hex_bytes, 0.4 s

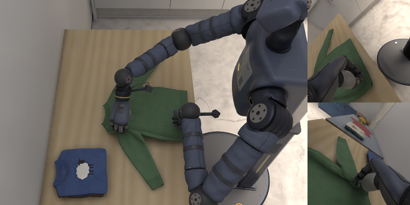R -64 1279 687, 2 99 -14, -11 -13 -99, 0, tips 13 40 125, 17 52 126, 4 51 126, -13 47 121, -27 49 109. L 187 1285 701, 0 97 -26, 3 -26 -97, 0, tips 14 -44 123, 22 -52 125, 3 -50 125, -12 -51 122, -28 -53 109. Base. Camera 1327, 4 84 54, 100 -4 0

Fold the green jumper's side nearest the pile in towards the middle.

800800800800800800FFF8008008008008008008008008008008008008008008007EE84880987280C802AEF7FD93C8118056C68187F36F281B80070D7FF7FC6F2803800800800
